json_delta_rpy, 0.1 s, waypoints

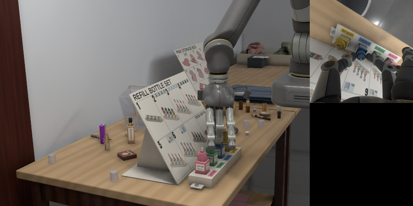R 282 343 100, 0 1 -100, -41 91 1, 25, tips 0 -26 176, 30 116 164, 0 23 178, -30 116 163. Base. Camera -167 1629 543, 45 -86 -24, -89 -46 -3

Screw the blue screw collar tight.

{"arm": {"position": {"x": -0.2, "y": -0.9, "z": 0.5}, "rotation": {"roll": 0.0, "pitch": 0.0, "yaw": 0.5}, "grip": 0.24, "thumb": {"thumb_x": 0.0, "thumb_y": -6.0, "thumb_z": 0.0}, "index": {"index_x": 0.0, "index_y": 3.4, "index_z": -3.0}, "middle": {"middle_x": 0.0, "middle_y": 6.0, "middle_z": 0.0}, "ring": {"ring_x": 0.0, "ring_y": 3.4, "ring_z": -2.0}}, "base": {"forward": 0.1, "left": 0.0, "turn_left": 0.0}}
